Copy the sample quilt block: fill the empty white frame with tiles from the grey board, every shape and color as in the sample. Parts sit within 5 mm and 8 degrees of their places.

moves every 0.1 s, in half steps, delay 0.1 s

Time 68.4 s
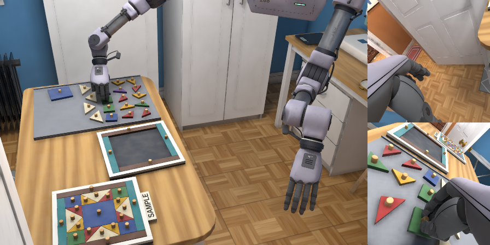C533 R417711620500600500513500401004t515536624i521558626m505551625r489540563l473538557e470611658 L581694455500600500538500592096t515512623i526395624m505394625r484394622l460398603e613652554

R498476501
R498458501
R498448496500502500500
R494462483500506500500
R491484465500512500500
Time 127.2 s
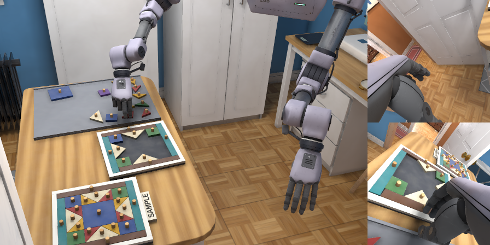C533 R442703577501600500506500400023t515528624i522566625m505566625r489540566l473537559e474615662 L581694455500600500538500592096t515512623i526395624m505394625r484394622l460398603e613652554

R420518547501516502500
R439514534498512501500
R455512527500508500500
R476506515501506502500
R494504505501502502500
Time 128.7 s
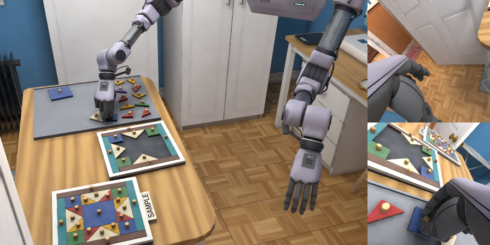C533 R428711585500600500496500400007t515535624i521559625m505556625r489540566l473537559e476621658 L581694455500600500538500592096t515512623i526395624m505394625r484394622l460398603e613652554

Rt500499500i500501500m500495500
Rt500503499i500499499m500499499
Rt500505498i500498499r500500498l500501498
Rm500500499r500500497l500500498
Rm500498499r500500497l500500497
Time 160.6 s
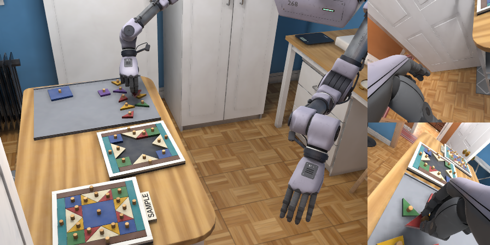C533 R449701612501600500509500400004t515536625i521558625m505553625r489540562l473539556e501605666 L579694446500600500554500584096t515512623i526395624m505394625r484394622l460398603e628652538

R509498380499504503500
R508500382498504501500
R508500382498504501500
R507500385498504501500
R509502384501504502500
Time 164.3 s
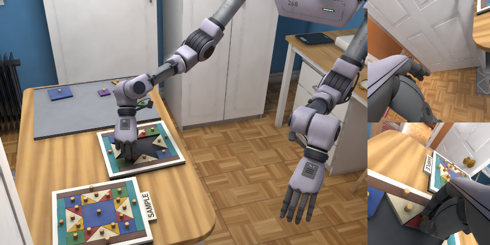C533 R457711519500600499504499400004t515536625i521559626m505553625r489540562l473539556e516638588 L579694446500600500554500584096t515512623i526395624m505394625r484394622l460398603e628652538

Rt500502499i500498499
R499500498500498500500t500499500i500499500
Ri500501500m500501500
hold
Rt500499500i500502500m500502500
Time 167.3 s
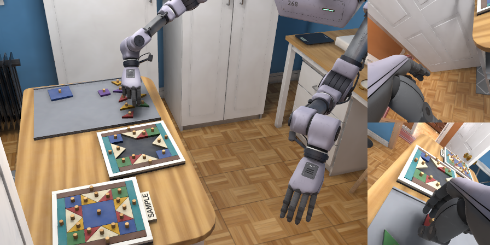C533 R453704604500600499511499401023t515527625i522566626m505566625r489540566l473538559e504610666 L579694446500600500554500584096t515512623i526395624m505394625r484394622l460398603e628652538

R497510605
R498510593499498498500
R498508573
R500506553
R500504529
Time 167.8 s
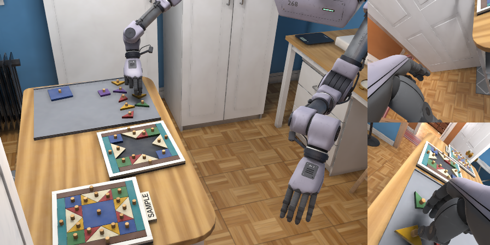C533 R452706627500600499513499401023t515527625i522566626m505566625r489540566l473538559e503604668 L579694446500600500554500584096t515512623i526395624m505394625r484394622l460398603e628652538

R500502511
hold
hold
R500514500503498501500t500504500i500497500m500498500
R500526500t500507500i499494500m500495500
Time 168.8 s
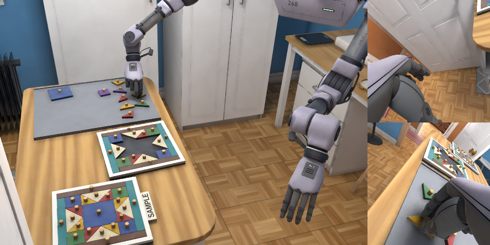C533 R452711630500600500514500401006t515536625i521556626m505558626r489540566l473538559e505611666 L579694446500600500554500584096t515512623i526395624m505394625r484394622l460398603e628652538

Rt501506498i500497499m500498499r500500499
Rr500500497l500500498
Ri500499499m500500499
Rr500500497l500500498
hold
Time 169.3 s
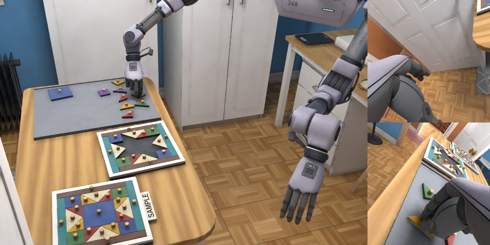C533 R452711630500600500514501401005t515537625i521556626m505558625r489540563l473538557e505611667 L579694446500600500554500584096t515512623i526395624m505394625r484394622l460398603e628652538

Rm500498499l500501498
R500498500
R500490500
R498476501
R498458501
R499448498
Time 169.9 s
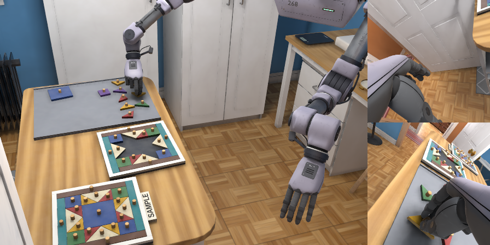C533 R452708630499600500513501401005t515537625i521556626m505558625r489540562l473538555e504608667 L579694446500600500554500584096t515512623i526395624m505394625r484394622l460398603e628652538

R499464483499502498500
R499482463499506498500
R501494438499512498500
R499494424500514500500
R495494406500516500500
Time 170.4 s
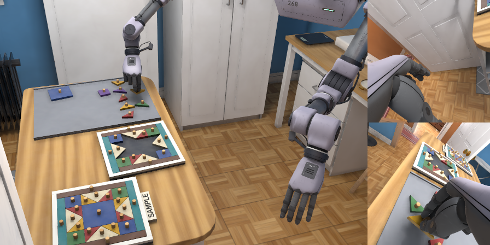C533 R451701619500600501507501400005t515537625i521556626m505558625r489540562l473538555e500598667 L579694446500600500554500584096t515512623i526395624m505394625r484394622l460398603e628652538

R496496394498518501500
R495496392498518501500
R495496392498518501500
R494498389498520501500
R494502391499520503500
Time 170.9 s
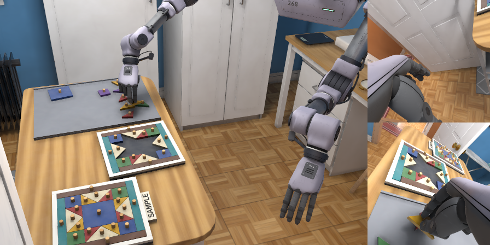C533 R451700594501600500493500400005t515537625i521556626m505558625r489540562l473538555e504611665 L579694446500600500554500584096t515512623i526395624m505394625r484394622l460398603e628652538

R496504390499520503500
R495506392501520502500
R494508395500520500500
R494510391498518501500
R497510401501516502500
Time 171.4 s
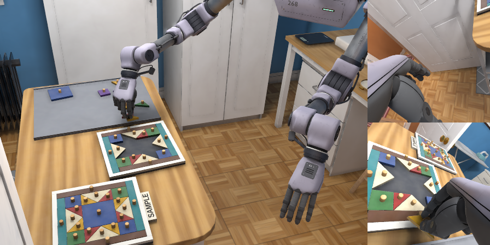C533 R449701564501600499474499404005t515537625i521556626m505558625r489540562l473538555e514639640 L579694446500600500554500584096t515512623i526395624m505394625r484394622l460398603e628652538

R496510409501516502500
R498508428500512500500
R500510452500508500500
R499522474
R500532491
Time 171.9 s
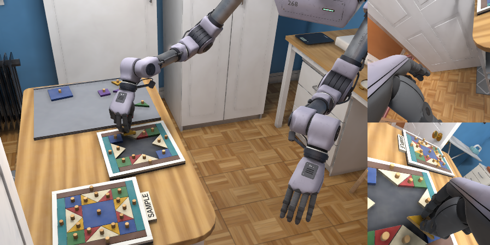C533 R449704547501600499465499406005t515537625i521556626m505558625r489540562l473538555e518646622 L579694446500600500554500584096t515512623i526395624m505394625r484394622l460398603e628652538

R500526500
hold
Rt500504498i500496498
hold
R501500502
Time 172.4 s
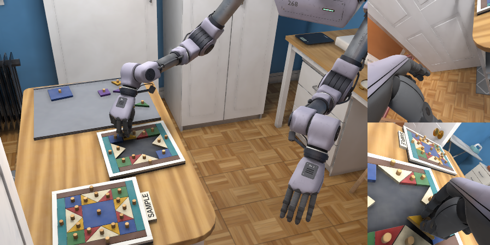C533 R449707547501600499465499406005t515537625i521556626m505558625r489540562l473538555e519647620 L579694446500600500554500584096t515512623i526395624m505394625r484394622l460398603e628652538

R503500501499494503500
R503502503498490505500t501505499i500498499
R503508501498492505500
R503512501
R502514499500498500500
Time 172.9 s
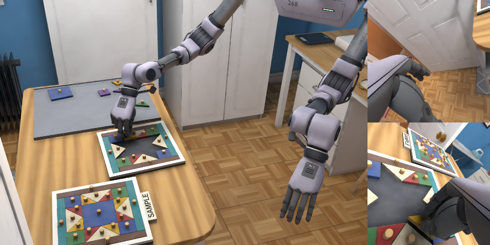C533 R449709548498600498469497405005t515537624i521556625m505558625r489540562l473538555e519647621 L579694446500600500554500584096t515512623i526395624m505394625r484394622l460398603e628652538

R498512501
R493508503
R489504509
R489502509
R491502509
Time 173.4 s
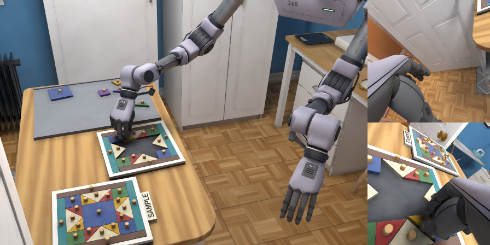C533 R448711549498600498470497405005t515537624i521556625m505558625r489540562l473538555e518646620 L579694446500600500554500584096t515512623i526395624m505394625r484394622l460398603e628652538

hold
R499502503
hold
hold
hold
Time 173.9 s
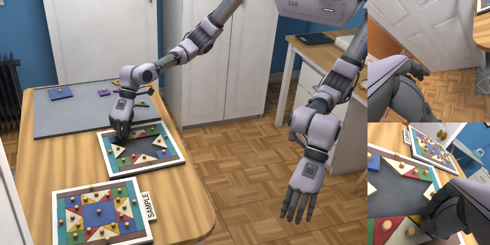C533 R447711549498600498470497405005t515537624i521556625m505558625r489540562l473538555e518646620 L579694446500600500554500584096t515512623i526395624m505394625r484394622l460398603e628652538

Rt500502500i500498500m500499500
Rt500499500i500499500m500499500
Ri500501500m500501500
hold
Rt500499500i500501500m500501500
Rt500498500i500501500m500502500
Rt500495500i501505500m500505500
R500498500t500492500i501509499m500507500r500500502l500499502
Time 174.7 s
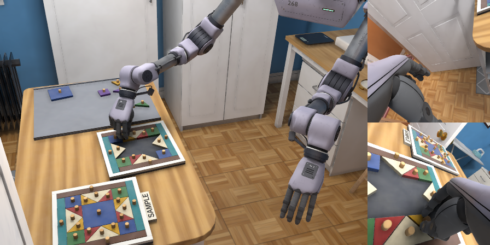C533 R447711550498600498470497405009t515535625i521558626m505560626r489540562l473538555e518646620 L579694446500600500554500584096t515512623i526395624m505394625r484394622l460398603e628652538

R500492500m500505500r500500503l500499503
R499484498i500504500m500502500
R499476498i500500501r500500502l500500502
R501470502
R500474515i500499500
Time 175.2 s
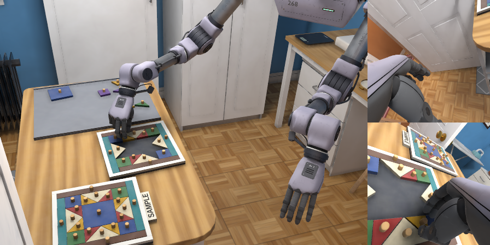C533 R447708549498600498470498405024t515528624i522567625m505566626r489540565l473538559e517646622 L579694446500600500554500584096t515512623i526395624m505394625r484394622l460398603e628652538

R499484531499498498500
R498488549501496497500
R498486564
R500488577502496499500
R499492586502494499500
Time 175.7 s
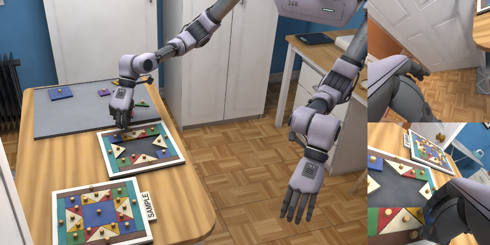C533 R447703561498600499472498404023t515528624i522566625m505566626r489540566l473538559e514641638 L579694446500600500554500584096t515512623i526395624m505394625r484394622l460398603e628652538

R498500589501494497500
R497508587501494497500
R498514582
R498516573500496500500
R500514557500496500500
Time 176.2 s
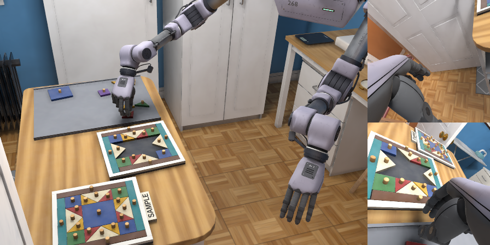C533 R446704583499600500476500403023t515528624i522566625m505566626r489540566l473538559e510629655 L579694446500600500554500584096t515512623i526395624m505394625r484394622l460398603e628652538

R500512539502496499500
R499508522
hold
hold
hold
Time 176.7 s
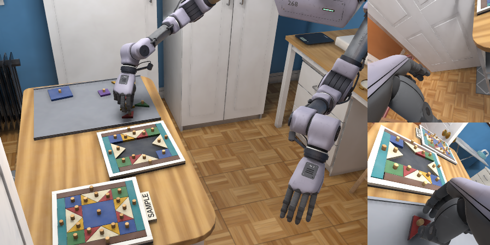C533 R446706590499600500478500402023t515528624i522566625m505566626r489540566l473538559e510626658 L579694446500600500554500584096t515512623i526395624m505394625r484394622l460398603e628652538

hold
R502512499499500498500t500502500i500498500m500498500
R502526499t500505500i500495500m500494500
R502526499t500505500i499495500
R500518500t500505500i499494500m500494500
R498508501t500505500i499494500m500494500
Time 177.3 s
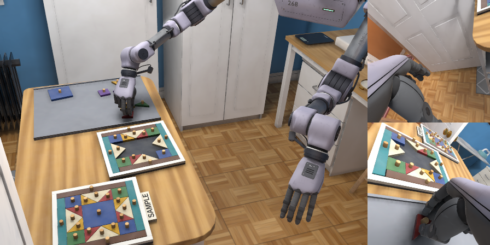C533 R446711590500600500478500402012t515533625i522560626m505560626r489540566l473538559e511630655 L579694446500600500554500584096t515512623i526395624m505394625r484394622l460398603e628652538

Rt500505500i499494500m500494500
Rt500505500i499494500m500494500
Rt500502499i500498499m500498499
Rt501505498i500498498m500498498r500500499l500500499
Rm500499498r500500497l500500498
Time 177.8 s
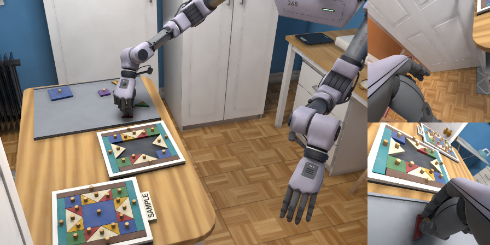C533 R446711590500600500478500402006t515535625i521556626m505555626r489540566l473538559e511630654 L579694446500600500554500584096t515512623i526395624m505394625r484394622l460398603e628652538

Rl500500498
Rt500504499r500500498l500500498
hold
R500498500
R500488500
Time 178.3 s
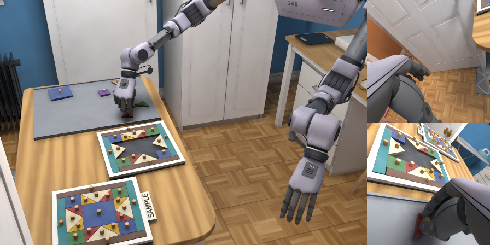C533 R446711590500600500478500402005t515536624i521556625m505556625r489540563l473538556e511630654 L579694446500600500554500584096t515512623i526395624m505394625r484394622l460398603e628652538

R498476501
R498460501
R499450498
R505462491500506500500
R511482482499512498500
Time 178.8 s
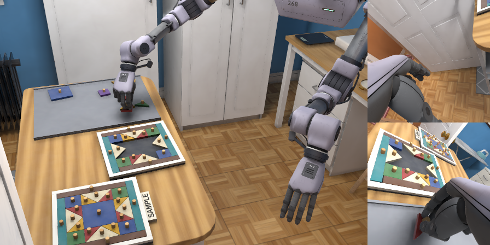C533 R446702589500600500477500403005t515536624i521556625m505556625r489540563l473538556e508622660 L578694446500600500554500584096t515512623i526395624m505394625r484394622l460398603e628652538

R520496467499520498500
R522496457500528500500
R525496449498534501500
R529496443498536501500
R531496442501536502500
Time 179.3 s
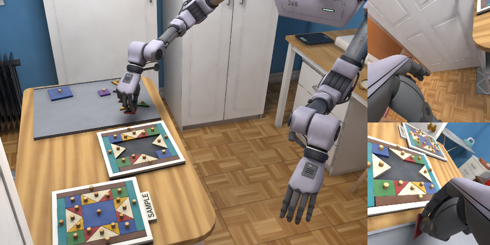C533 R451701580501600499457500410005t515536624i521556625m505556625r489540563l473538556e513629659 L579694446500600500554500584096t515512623i526395624m505394625r484394622l460398603e628652538

R532496439501538502500
R530496440498540501500
R529498443500540500500
R531498442501538502500
R532500439501538502500
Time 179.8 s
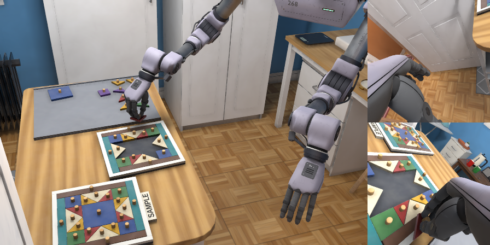C533 R460700563500600499427500432005t515536624i521556625m505556625r489540563l473538556e530649644 L579694446500600500554500584096t515512623i526395624m505394625r484394622l460398603e628652538

R530502440500538500500
R528504441500538500500
R531506442501538502500
R531508442501538502500
R530508440500538500500
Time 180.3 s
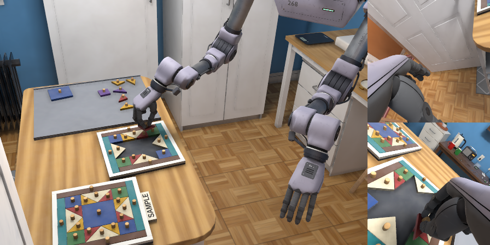C533 R467701550499600499409499458005t515536624i521556625m505556625r489540563l473538556e542658625 L579694446500600500554500584096t515512623i526395624m505394625r484394622l460398603e628652538

R529508443500536500500
R529508447500534500500
R526508451500532500500
R518506463501524502500
R514508472501516502500
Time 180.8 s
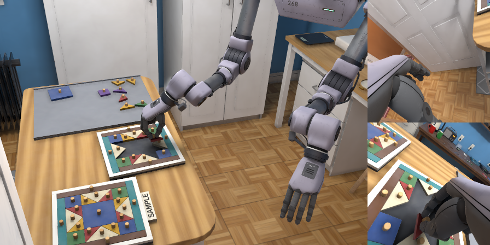C533 R475703537499600499401499487005t515536624i521556625m505556625r489540563l473538556e553659603 L579694446500600500554500584096t515512623i526395624m505394625r484394622l460398603e628652538

R509520487502508499500
R503530497
R498524501
hold
R500500500
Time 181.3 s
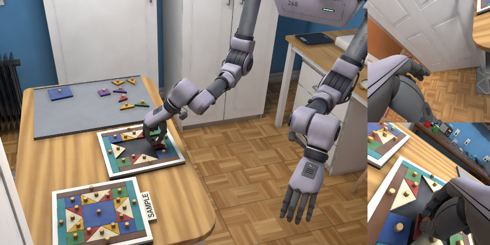C533 R476707534499600499400499492005t515536624i521556625m505556625r489540563l473538556e555658598 L579694446500600500554500584096t515512623i526395624m505394625r484394622l460398603e628652538

hold
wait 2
R499502498
R501506497501498502500
R501510497
R502512499
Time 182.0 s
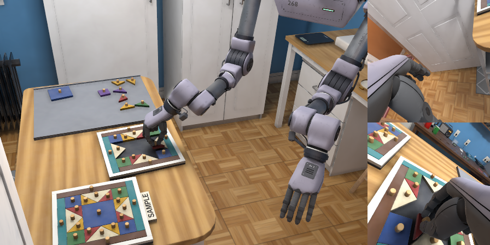C533 R476708534499600500400499491005t515536624i521556625m505556625r489540563l473538556e555658598 L579694446500600500554500584096t515512623i526395624m505394625r484394622l460398603e628652538

R500512500
R500512500
R506510499
R513504499
R514502498
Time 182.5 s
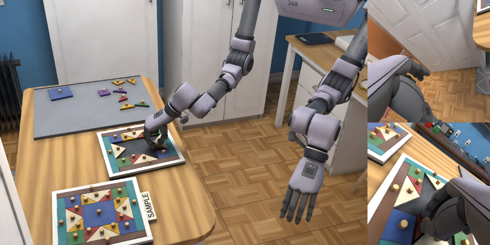C533 R477711534499600500400499491005t515536624i521556625m505556625r489540563l473538556e556658598 L579694446500600500554500584096t515512623i526395624m505394625r484394622l460398603e628652538

R511500500
R504502500
R502502499
hold
hold
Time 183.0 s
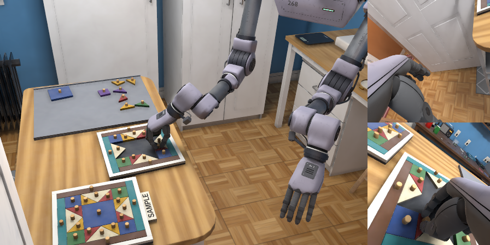C533 R479711534498600500400498491005t515536624i521556625m505556625r489540563l473538556e557659598 L579694446500600500554500584096t515512623i526395624m505394625r484394622l460398603e628652538

hold
R500502500500498500500t500503499i500498500m500499500r500500499
Rt500501500i500499500
Rt500499500i500501500m500501500r500500501
Rr500500501
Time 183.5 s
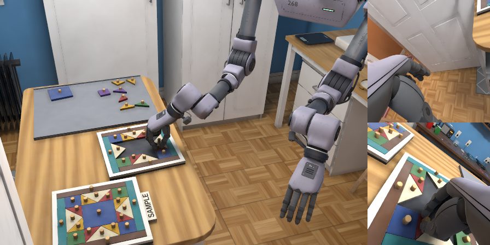C533 R479711534498600500400498490007t515535624i521557625m505557626r489540562l473538556e557659598 L579694446500600500554500584096t515512623i526395624m505394625r484394622l460398603e628652538

Rt500499500i500501500m500501500
R500500500t500498500i500501500m500501500
Rt500496500i500503500m500503500
R500496500t500492500i501507500m500508499r500500501l500500501
R500490500t500492500i501507500r500500502l500500502
R500484500t500496500m500505500r500500502l500500502
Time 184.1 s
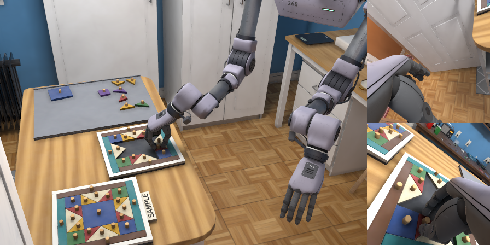C533 R479710534498600500400498491021t515528624i522564625m505564625r489540564l473538557e557659598 L579694446500600500554500584096t515512623i526395624m505394625r484394622l460398603e628652538

R500476500r500500502l500500502
R499470503500502500500t500501500
R497478517500504500500
R490488537500508500500
R482494563502514499500
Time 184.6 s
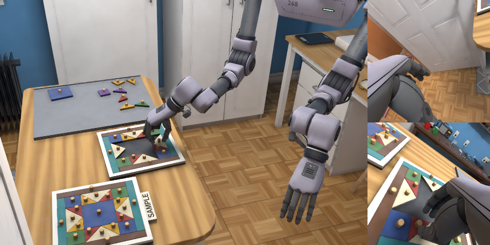C533 R478705537498600500400498493023t515528624i522566625m505566625r489540566l473538559e557659601 L579694446500600500554500584096t515512623i526395624m505394625r484394622l460398603e628652538

R475494581502518499500
R473494596500522500500
R472492607500524500500
R470492614500526500500
R468492613500524500500
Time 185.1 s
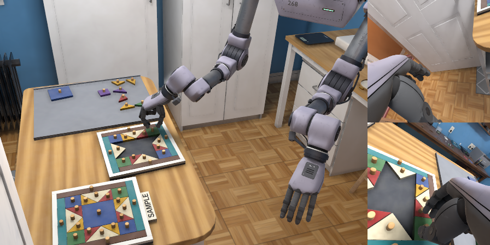C533 R471703562499600500401499513023t515528624i522566625m505566625r489540566l473538559e551660620 L579694446500600500554500584096t515512623i526395624m505394625r484394622l460398603e628652538

R470494612500524500500
R469496611502524499500
R469496611502526499500
R469498611499526498500
R470498612500524500500
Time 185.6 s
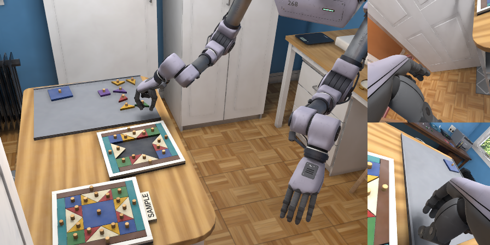C533 R462702590499600500406499534023t515528624i522566625m505566625r489540566l473538559e539652645 L579694446500600500554500584096t515512623i526395624m505394625r484394622l460398603e628652538

R469500615500524500500
R469502611500524500500
R469502611502524499500
R468504613502526499500
R470504612499526498500
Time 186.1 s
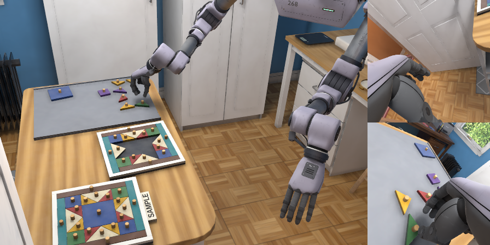C533 R454703619499600500416499554023t515528624i522566625m505566625r489540566l473538559e526633668 L579694446500600500554500584096t515512623i526395624m505394625r484394622l460398603e628652538

R470506612499524498500
R468506613502524499500
R469508611502524499500
R472508607500524500500
R471508605500524500500
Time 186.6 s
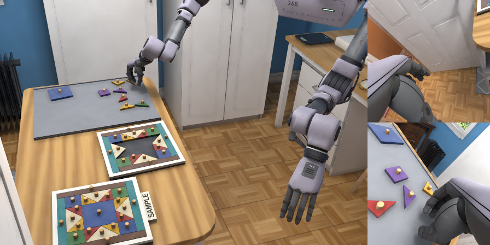C533 R446705647500600500429500571023t515528624i522566625m505566625r489540566l473538559e515611677 L579694446500600500554500584096t515512623i526395624m505394625r484394622l460398603e628652538

R475508595500522500500
R482506572500516500500
R486504552502512499500
R491502528
hold
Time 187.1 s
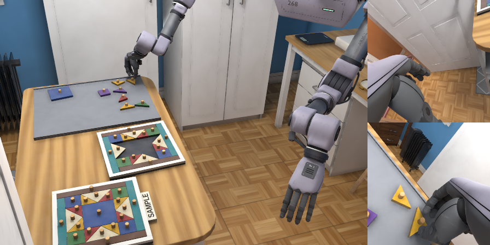C533 R441706664500600500439500579023t515528624i522566625m505566625r489540566l473538559e512606677 L579694446500600500554500584096t515512623i526395624m505394625r484394622l460398603e628652538

hold
R502500499
R502502499t500502500i500498500m500498500
R500512500t500505500i500495500m500495500
R500524500i499495500m500495500
R502526499t500504500i499494500m500495500
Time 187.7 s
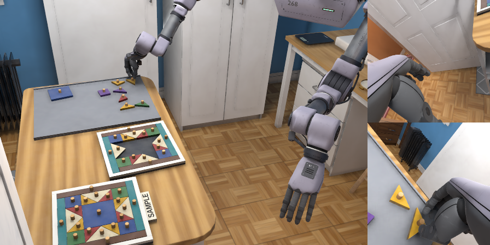C533 R441709664500600500439500579015t515532624i522562626m505562625r489540566l473538559e515611677 L579694446500600500554500584096t515512623i526395624m505394625r484394622l460398603e628652538

R502518499t500504500i499494500m500495500
R500508500t500504500i499494500m500495500
Rt500504500i499494500m500495500
Rt500499500i500499499m500495500
Rt501502500i500496499m500499500
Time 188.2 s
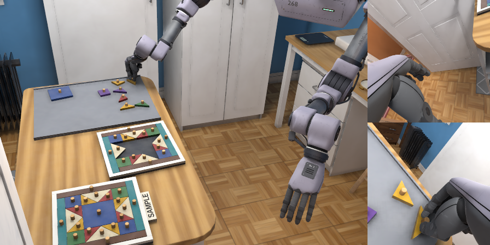C533 R441711664500600500439500579006t514534625i521556626m505555626r489540566l473538559e517616676 L579694446500600500554500584096t515512623i526395624m505394625r484394622l460398603e628652538

Rt501506498i500496498m500499499r500500499l500500499
Ri500496499m500500499r500500498l500500498
Rm500499499r500500497l500500498
Rl500501498
Rr500500498
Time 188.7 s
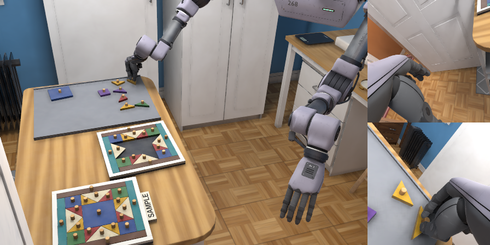C533 R441711664500600500439500579005t515535624i521555626m505555625r489540563l473538557e517616676 L579694446500600500554500584096t515512623i526395624m505394625r484394622l460398603e628652538

R498498501
R498490501
R498476501
R498460501
R498448501
R504462485500498500500
